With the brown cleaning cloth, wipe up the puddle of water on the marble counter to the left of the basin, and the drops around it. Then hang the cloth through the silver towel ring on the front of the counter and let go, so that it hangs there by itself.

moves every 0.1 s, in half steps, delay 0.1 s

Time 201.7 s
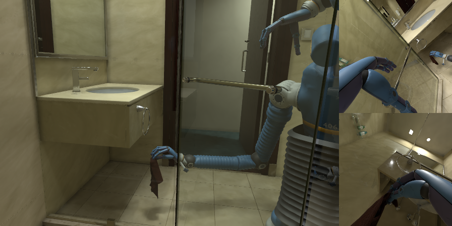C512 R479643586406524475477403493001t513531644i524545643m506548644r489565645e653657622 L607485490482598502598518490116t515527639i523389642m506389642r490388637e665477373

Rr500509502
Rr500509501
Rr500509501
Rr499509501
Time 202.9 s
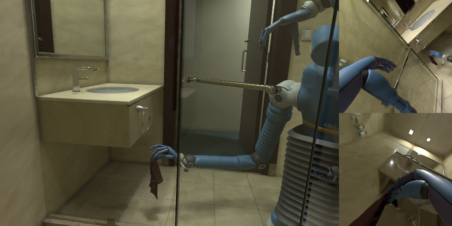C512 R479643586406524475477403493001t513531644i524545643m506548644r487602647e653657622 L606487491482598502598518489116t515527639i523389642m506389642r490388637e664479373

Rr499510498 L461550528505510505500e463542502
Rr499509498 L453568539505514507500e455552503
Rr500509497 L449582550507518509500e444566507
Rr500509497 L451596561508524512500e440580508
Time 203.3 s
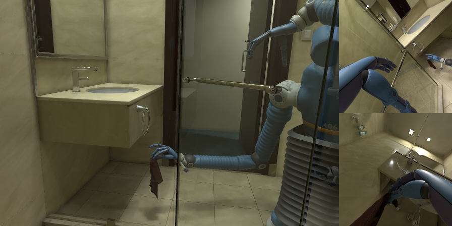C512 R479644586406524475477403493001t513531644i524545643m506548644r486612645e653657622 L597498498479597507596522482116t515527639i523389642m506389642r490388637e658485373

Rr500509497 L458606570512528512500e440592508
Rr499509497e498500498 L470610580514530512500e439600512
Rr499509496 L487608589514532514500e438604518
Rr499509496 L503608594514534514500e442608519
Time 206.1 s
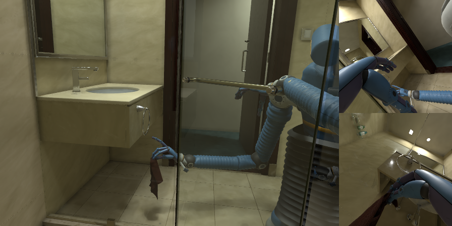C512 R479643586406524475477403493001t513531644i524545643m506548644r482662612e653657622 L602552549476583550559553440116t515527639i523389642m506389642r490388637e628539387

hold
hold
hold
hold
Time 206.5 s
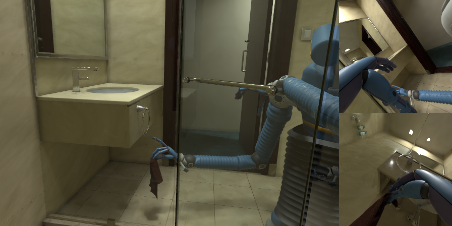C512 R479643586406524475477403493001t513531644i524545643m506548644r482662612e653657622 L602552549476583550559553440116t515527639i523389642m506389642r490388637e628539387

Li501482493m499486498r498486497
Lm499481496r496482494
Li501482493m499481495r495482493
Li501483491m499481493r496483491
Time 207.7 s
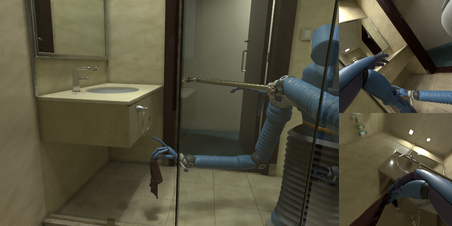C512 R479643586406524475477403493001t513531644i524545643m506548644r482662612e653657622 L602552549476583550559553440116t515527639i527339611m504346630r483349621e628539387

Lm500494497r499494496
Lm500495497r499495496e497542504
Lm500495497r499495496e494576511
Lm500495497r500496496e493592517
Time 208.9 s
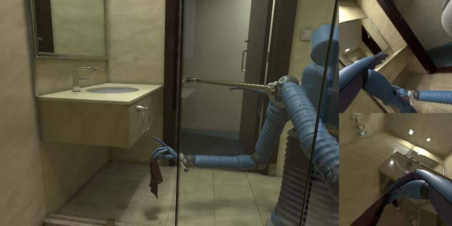C512 R479643586406524475477403493001t513531644i524545643m506548644r482662612e653657622 L602552549476583550559553440116t515527639i527339611m504328617r482338612e627583402

Le508584552
Le509582554
Le513580559
Le514576561
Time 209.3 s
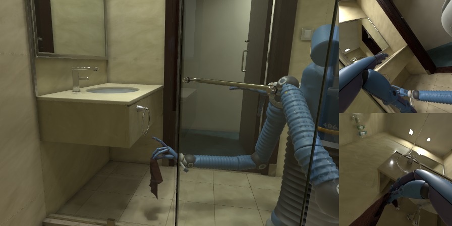C512 R479644586406524475477403493001t513531644i524545643m506548644r482662612e653657622 L602552549476583550559553440116t515527639i527339611m504328617r482338612e628596411

Le511554544
hold
hold
hold
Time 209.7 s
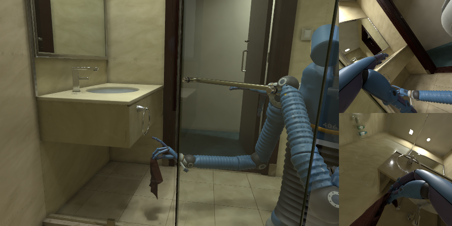C512 R479644586406524475477403493001t513531644i524545643m506548644r482662612e653657622 L602552549476583550559553440116t515527639i527339611m504328617r482338612e630606420

hold
hold
hold
hold
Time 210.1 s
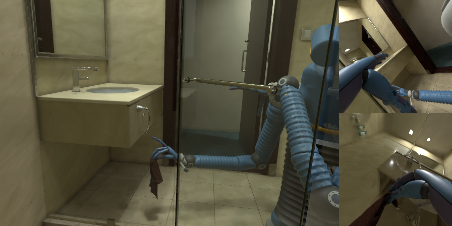C512 R479644586406524475477403493001t513531644i524545643m506548644r482662612e653657622 L602552549476583550559553440116t515527639i527339611m504328617r482338612e629606420

L488510502500498502500e506492477
L471526503500494502500e506472454
L455542505498492502500e504456438
L444552507498490502500e509480459
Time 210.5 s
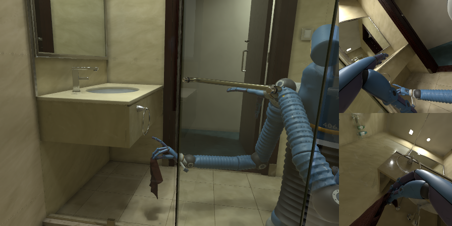C512 R479644586406524475477403493001t513531644i524545643m506548644r482662612e653657622 L596558550474583548561553441116t515527639i527339611m504328617r482337612e630600413

L436558508497488504500e514514490
L432564509497488504500
L430564509497488504500
L432562509497488504500
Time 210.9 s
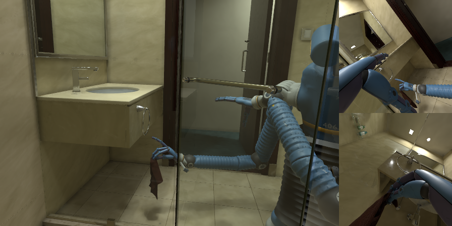C512 R479644586406524475477403493001t513531644i524545643m506548644r482662612e653657622 L582570551469584545565553445116t515527639i527339611m504328617r482337612e632603412

L432562509497488504500e504506503
L430564509495488503500e495486491
L430562509495488505500e496492499
L432562509497488504500e488480498
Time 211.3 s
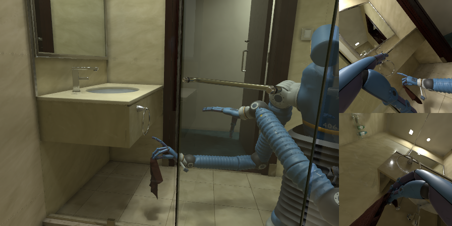C512 R479643586406524475477403493001t513531644i524545643m506548644r482662612e653657622 L565586553463584539568553450116t515527639i527339611m504328617r482337612e632604413

L432562509497488504500e474448486
L430562509497488506500e464426486
L432562509497488504500e464432498
L432562509497488504500e475474518
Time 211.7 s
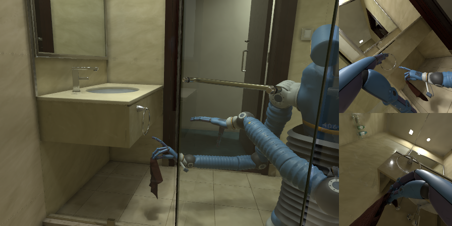C512 R479643586406524475477403493001t513531644i524545643m506548644r482662612e653657622 L551598555458584534571554454116t515527639i527339611m504328617r482337612e627595411

L432560509497488504500e488516535
L436560508497488504500e497536544
L444550507497490504500e499534542
L452540506497490504500e500528536
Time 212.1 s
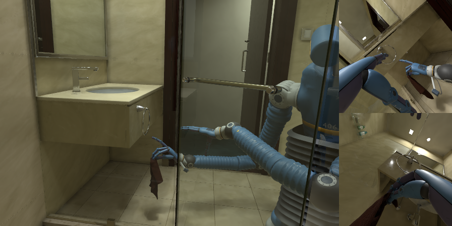C512 R479643586406524475477403493001t513531644i524545643m506548644r482662612e653657622 L535613557453584528574554460116t515527639i527339611m504328617r482337612e624596419

L463532504
L475522504498494502500
L488510502
hold
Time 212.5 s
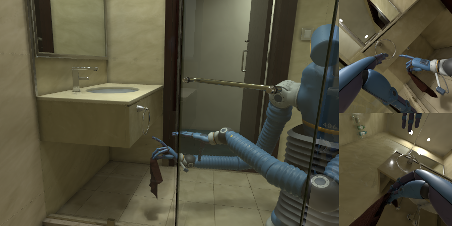C512 R479644586406524475477403493001t513531644i524545643m506548644r482662612e653657622 L529619558452584525575554462116t515527639i527339611m504328617r482337612e624598423

hold
hold
hold
hold
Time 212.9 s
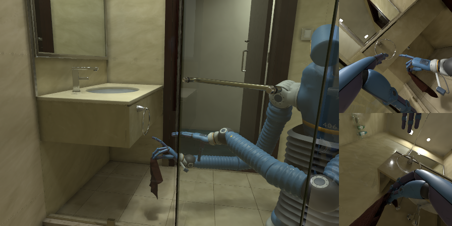C512 R479644586406524475477403493001t513531644i524545643m506548644r482662612e653657622 L529619558451584525575555462116t515527639i527339611m504328617r482337612e624599423

hold
R488492498
R474490496
R459488493
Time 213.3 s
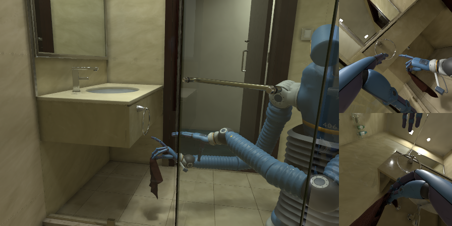C512 R477643585406524475477403493001t513531644i524545643m506548644r482662612e652657622 L529619557451584525575555462116t515527639i527339611m504328617r482337612e624599423

R450484494
R446476493
R450468494
R466452494
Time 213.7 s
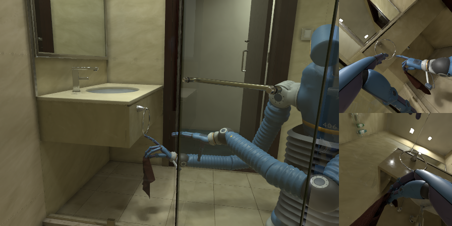C512 R466640584406524475477403493001t513531644i524545643m506548644r482662612e641656621 L529619558451584525575555462116t515527639i527339611m504328617r482337612e624599423

R488440496
R517444497
R539456496
R556470495
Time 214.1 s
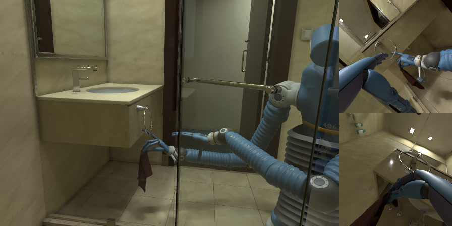C512 R466630583406524475477403493001t513531644i524545643m506548644r482662612e637655622 L529619557451584525575555462116t515527639i527339611m504328617r482337612e624599423

R562474494
R562476494
R560470496
R559468498
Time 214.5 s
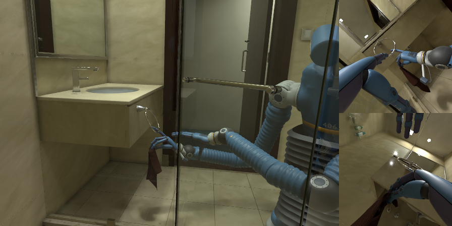C512 R478625582406524475476403493001t513531644i524545643m506548644r482662612e648656622 L529619557451584525575555462116t515527639i527339611m504328617r482337612e624599423

R555464499
R549466500
R541468499r500500501
R531474499r500498503
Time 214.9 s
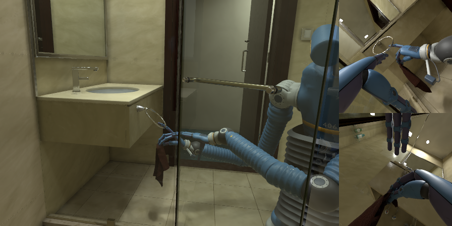C512 R489619582406524475476403493001t513531644i524545643m506548644r482662612e658656623 L529619557451584525575555462116t515527639i527339611m504328617r482337612e624599423

R522480500r501498503
R514486500r501499501
R506492499r501502497
Rr500504495
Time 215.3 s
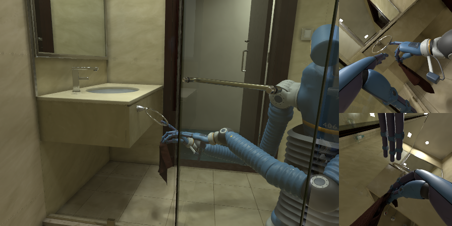C512 R493616582406524475477403493001t513531644i524545643m506548644r482660615e662656624 L529619557451584525575555462116t515527639i527339611m504328617r482337612e624599423

Rr499505493
Rr498505494
Rr498503497
Rr499498503
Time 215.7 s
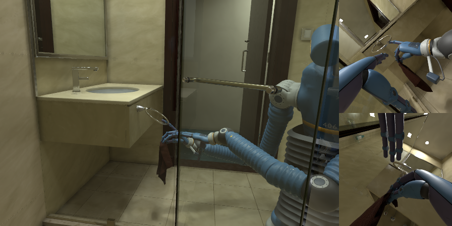C512 R493616582406524475477403493001t513531644i524545643m506548644r481666608e662656624 L529619557451584525575555462116t515527639i527339611m504328617r482337612e624599423

R502496500r500496505
Rr501494507
Rr502494506
Rr503496504
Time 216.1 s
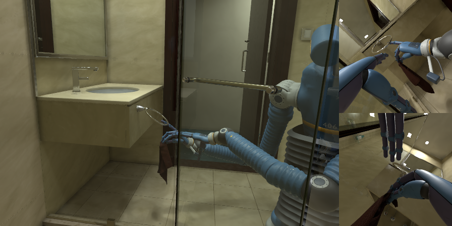C512 R493616582406524475477403493001t513531644i524545643m506548644r481661614e662656624 L529619557451584525575555462116t515527639i527339611m504328617r482337612e624599423

Rr503500499
Rr502506493
Rr501507493
Rr499505494
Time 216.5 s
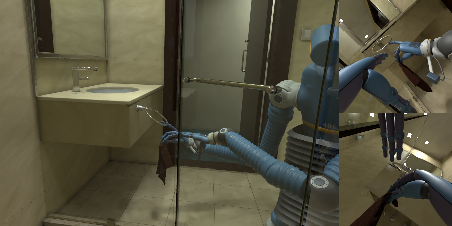C512 R493616582406524475477403494001t513531644i524545643m506548644r484661613e662656624 L529619557451584525575555462116t515527639i527339611m504328617r482337612e624599423

Rr497503497
Rr495502498
Rr494499501
Rr496497504
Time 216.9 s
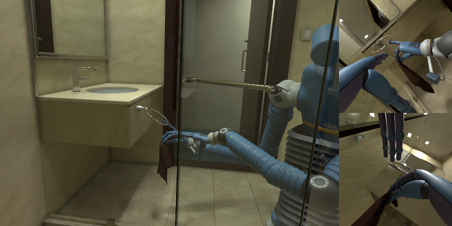C512 R493616582406524475477403493001t513531644i524545643m506548644r480666609e662656624 L529619557451584525575555462116t515527639i527339611m504328617r482337612e624599423

Rr499500500
Rr503501499
Rr507503496
Rr507503496
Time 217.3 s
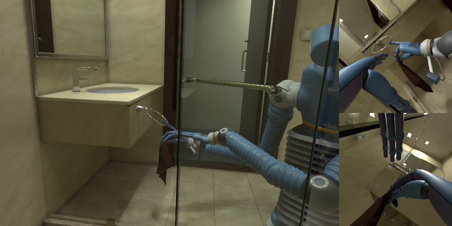C512 R493616582406524475477403493001t513531644i524545643m506548644r479663612e662656624 L529619557451584525575555462116t515527639i527339611m504328617r482337612e624599423

Rr507503496
Rr503503497
Rr498503497
Rr493502497
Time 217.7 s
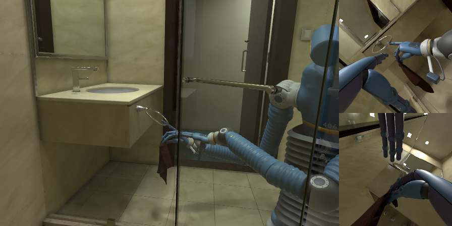C512 R493616582406524475477403494001t513531644i524545643m506548644r487665611e662656624 L529619557451584525575555462116t515527639i527339611m504328617r482337612e624599423

Rr493502497
Rr493502497
Rr495502497
Rr498502497
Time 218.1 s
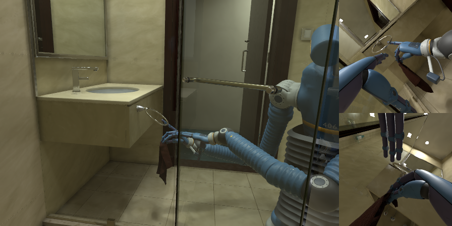C512 R493616582406524475477403493001t513531644i524545643m506548644r478666609e662656624 L529619557451584525575555462116t515527639i527339611m504328617r482337612e624599423

Rr503503497
Rr507503496
Rr507503496
Rr507499501
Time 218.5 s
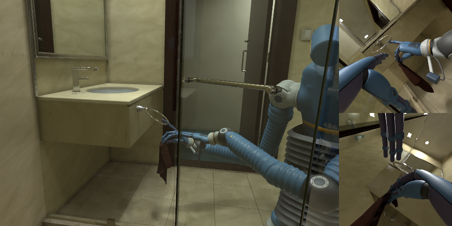C512 R493616582406524475477403493001t513531644i524545643m506548644r483669605e662656624 L529619557451584525575555462116t515527639i527339611m504328617r482337612e624599423

Rr504496505
Rr500494508
Rr495493508
Rr494493508
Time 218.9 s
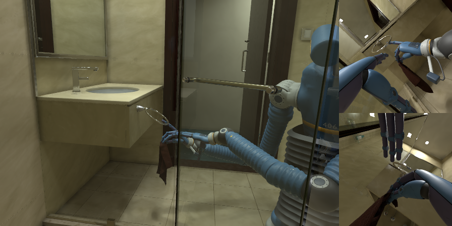C512 R493616582406524475477403493001t513531644i524545643m506548644r485664611e662656624 L529619557451584525575555462116t515527639i527339611m504328617r482337612e624599423

Rr493497503
Rr495500499
Rr498502497
Rr503503496
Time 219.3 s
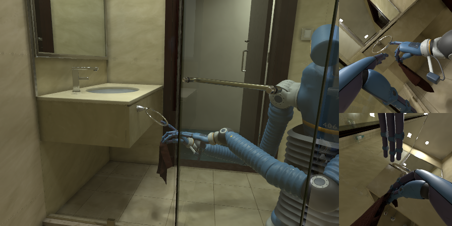C512 R493616582406524475477403493001t513531644i524545643m506548644r477659616e662656624 L529619557451584525575555462116t515527639i527339611m504328617r482337612e624599423

Rr506506493
Rr506506493
Rr507504496
Rr505499501
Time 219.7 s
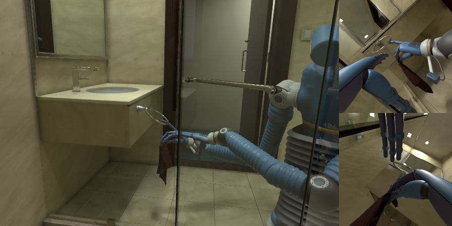C512 R493616582406524475477403494001t513531644i524545643m506548644r484665609e662656624 L529619557451584525575555462116t515527639i527339611m504328617r482337612e624599423

Rr501498503
Rr496497504
Rr493497504
Rr493497503
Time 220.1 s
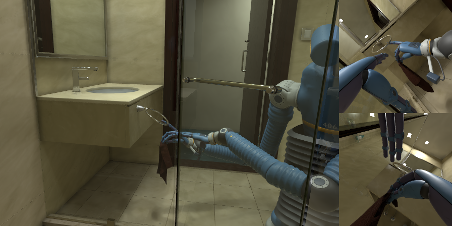C512 R493616582406524475477403493001t513531644i524545643m506548644r484662613e662656624 L529619557451584525575555462116t515527639i527339611m504328617r482337612e624599423

Rr494499501
Rr497502498 L498494502
Rr501504495 L483492507
Rr506503496 L463490514
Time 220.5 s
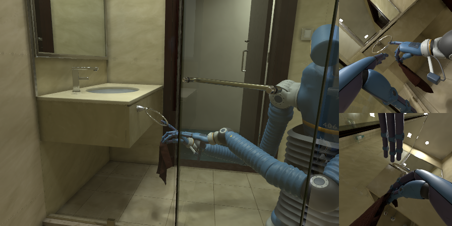C512 R493616582406524475477403493001t513531644i524545643m506548644r477662613e662656624 L527619558451584525575555462116t515527639i527339611m504328617r482337612e623599425

Rr507503496 L444488521e474478536
Rr507502497 L433484525e468470543
Rr505501499 L435480524e468470543
Rr502499502 L446480521
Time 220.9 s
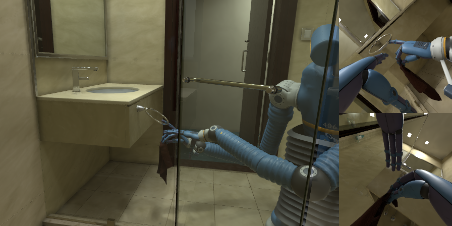C512 R493616582406524475477403494001t513531644i524545643m506548644r486665610e662656624 L514617563452584525575554462116t515527639i527339611m504328617r482337612e617592433

Rr497498504 L457480515
R504496503r493497504 L468482511
R509508518r493496504 L485488508
R516520539r493502497
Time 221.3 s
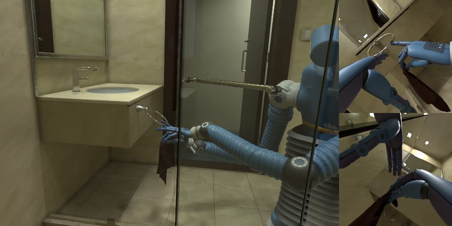C512 R493617582406524475477403493001t513531644i524545643m506548644r481662614e662656624 L507614566452584525575554462116t515527639i527339611m504328617r482337612e614589437

R520526562r498502497 L500496498i501500500
R521524579498500502500r502502497 Li501500499
R515502592r504501498 Li501500499
R504474596499500504500r503500500 Li501499498
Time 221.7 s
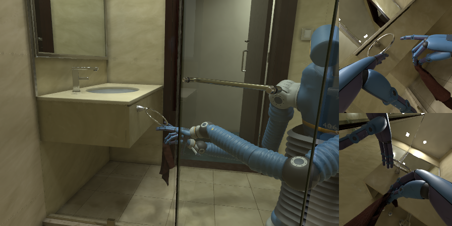C512 R497622596406523474477403495001t513531644i524545643m506548644r479663612e669652632 L506614566451584525575554462116t515527639i527340612m504328617r482337612e614589438

R497452593499500504500 Li500498498
R494438584499500504500
R495420568499502506500 Li499500501
R494406548499502506500 Li498501502
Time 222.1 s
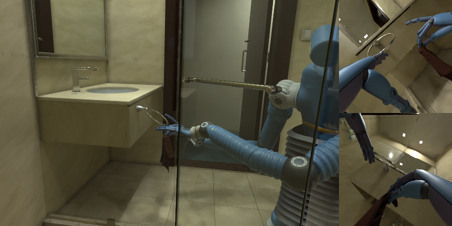C512 R496612615406521474480402495001t513531644i524545643m506548644r481663612e670642646 L506614566451584525575555462116t515527639i527338610m504328617r482337612e614589438

R494396525499500506500 Li498502503
R492390511499500508500
R493390505499502508500 Li501501501
R494390501497502508500 Li501500499
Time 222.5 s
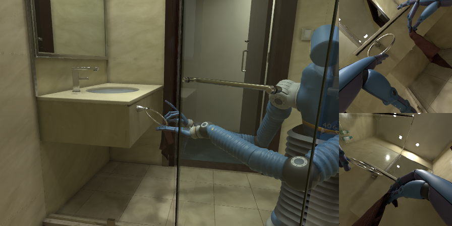C512 R495590620405516474484401496001t513531644i524545643m506548644r481663612e665637653 L506614566451584525575554462116t515527639i525340613m504328618r482337612e614589438

R494390501497500508500 Li501499498
R494390501499500508500 Li501497497
R494390501499500506500 Li502496495
R494390501499500506500 Li502497495
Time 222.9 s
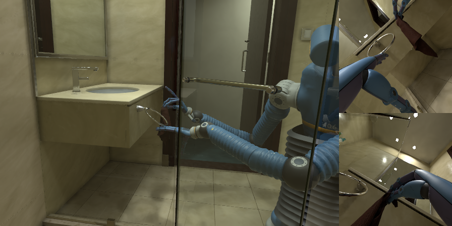C512 R493568621404511474489401497001t513531644i524545643m506548644r481663612e655635656 L506614566451584525575554462116t515527639i527338611m504328618r482337612e614589438

R493390503499500508500 Li502495493
R495390503497502508500 Li501495493
R495390503497502508500 Li500497495
R494390501499500508500 Li498499498
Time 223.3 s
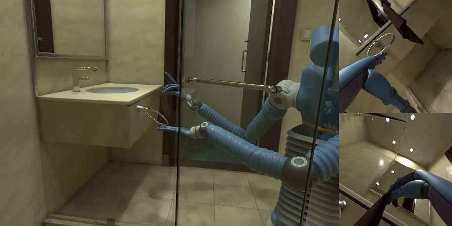C512 R491542622404506474494400499001t513531644i524545643m506548644r481663612e640629661 L506614566451584525575554462116t515527639i529335606m504328618r482337612e614589438

R492392497499500508500 Li497503504
R492392488499500508500 Li496508509
R487400469499500508500 Li497512513
R482412448496502510500 Li500511511
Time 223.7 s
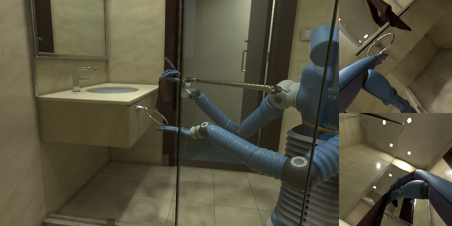C512 R488522620404501473499400500001t513531644i524545643m506548644r481663612e629624663 L506614566451584525575554462116t515527639i525341612m504328618r482337612e614589438

R478434427496502510500 Li503504505
R476452413498500510500 Li503496496
R478466411498500510500 Li502492492
R479476417496500510500 Li500493493m501500499
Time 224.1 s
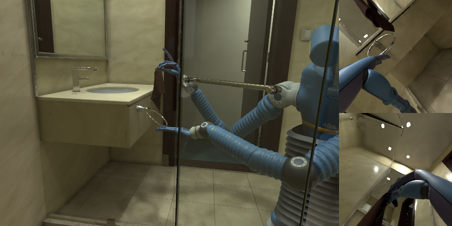C512 R483510604404495474505400501001t513531644i524545643m506548644r481663612e607627651 L506614566452584525575554462116t515527639i527345617m504328618r482337612e614589438

R483484430 Li500496495m501499499
R487486443499498506500 Li499496495
R494488461 L504494501
R496492475 Lm500501501
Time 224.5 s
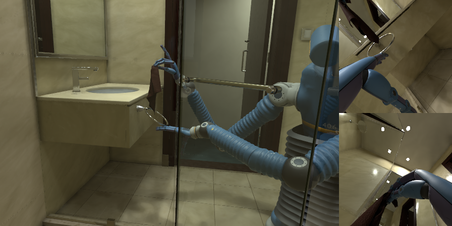C512 R479507589404490474510401503001t513531644i524545643m506548644r481663612e593632633 L507614566451584525575554462116t515527639i527338609m505327617r482337612e614589438

R500492488500500502500 Li501500500
Li501502502
Li502504505
R502496500 Li501505506
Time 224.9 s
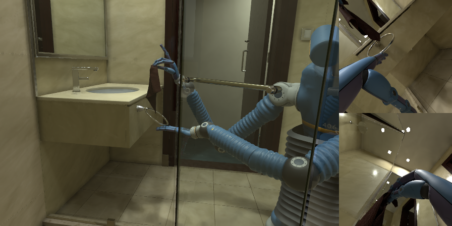C512 R478506588404489474511401503001t513531644i524545643m506548644r481663612e592632631 L507614566451584525575554462116t515527639i527339610m505328618r482337612e614590438

L500496500
Li500501501
R504496501 Li499498497m499499499
Li499497496
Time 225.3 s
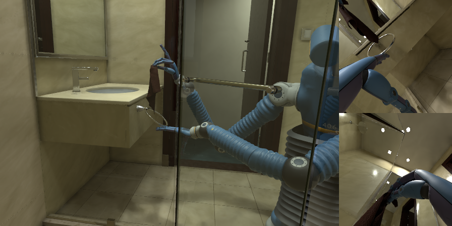C512 R478506588404489474511401503001t513531644i524545643m506548644r481663612e592633631 L506614566451584525575554462116t515527639i528343615m505328618r482337612e614590438

R504496501 Li499497496m499499499
Li499495495
hold
Lm501501501
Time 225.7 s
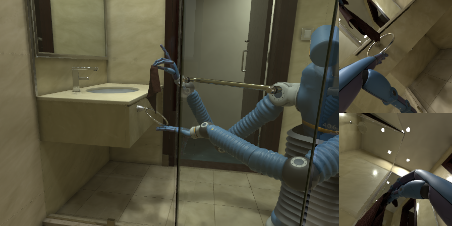C512 R478507588404489474511401503001t513531644i524545643m506548644r481663612e592633631 L506614566451584525575554462116t515527639i526337609m504327617r482337612e614590438

Li500501501
Li501502502
Li502501500
Li503501500
